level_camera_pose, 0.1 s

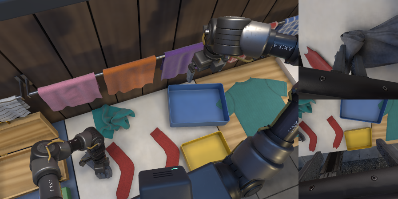R 199 677 413, 0 100 0, 92 0 39, 110. L -240 1260 135, 7 88 -48, -9 48 87, 12. Camera 1284, 0 91 42, 100 0 0
R550669353500600500592500539110 L440815284507588452491548587012

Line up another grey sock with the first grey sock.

L440815285512582444486558580011
